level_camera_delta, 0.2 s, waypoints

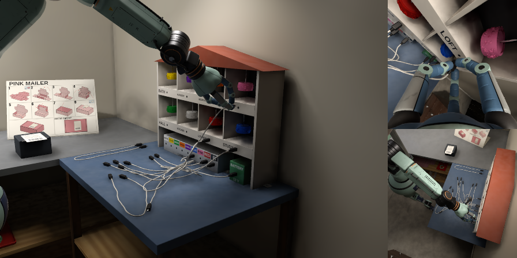R 109 183 1059, 63 68 36, 73 -37 -58, 10, tips 0 -6 145, 13 7 147, -10 13 147. Base. Camera 454, 0 24 97, 100 -1 0

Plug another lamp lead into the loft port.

R502501501501500500490t500512493i500500500m512482490 B500500500
